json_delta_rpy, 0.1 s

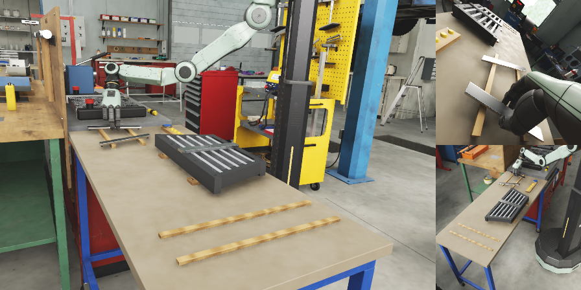R 692 147 32, 0 0 -100, -20 98 0, 23, tips 19 32 148, 31 74 150, 9 76 150, -13 49 76. Base. Camera 206 1646 398, 1 -96 -28, -100 -3 5

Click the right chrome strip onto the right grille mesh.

{"arm": {"position": {"x": -0.7, "y": 0.4, "z": 11.7}, "grip": 0.08, "middle": {"middle_x": -0.2, "middle_y": -1.2, "middle_z": -0.1}}}
